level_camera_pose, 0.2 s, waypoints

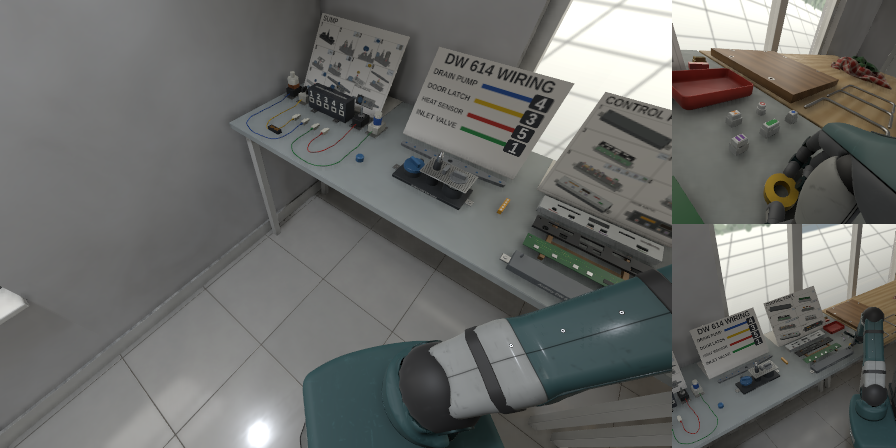R 766 661 202, 15 91 40, 94 0 -35, 17, tips 17 23 106, 17 67 108, 6 43 75. Base. Camera 657, 0 78 62, 100 0 0
R691665300515591540594500465017t500500500i500500500m500500500 B500500500

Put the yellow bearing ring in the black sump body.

R691666300515591540594500465015t499502500i500499498m500500498
